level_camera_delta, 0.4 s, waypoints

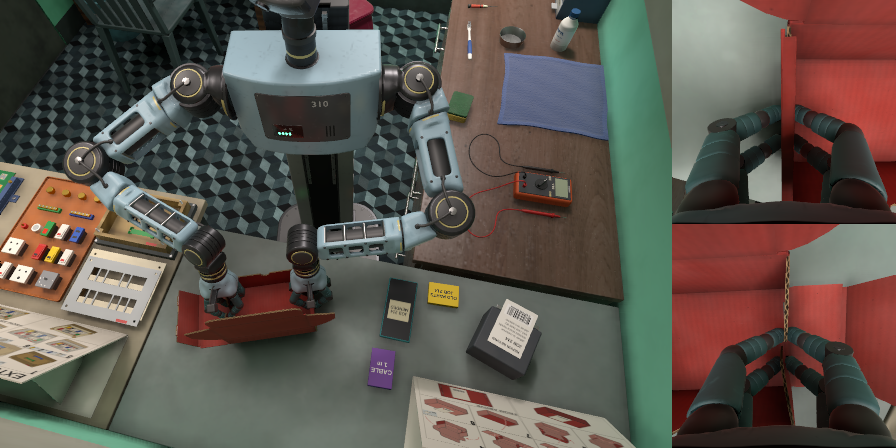R -292 995 305, 3 95 -32, -100 0 -10, 0, tips 18 -5 130, 19 9 131, -19 7 130, -19 -7 130. L -88 1005 332, 2 98 -21, -99 0 -13, 3, tips 19 12 126, 19 -7 125, -19 -7 125, -19 12 126. Base. Camera 1834, -3 88 47, 100 3 0

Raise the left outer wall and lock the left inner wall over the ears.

R500504500501500500500t500507497i500489495m500484492r500514493 L504506501500500500497t500485493i500522486m500520488r500479488 B500500500
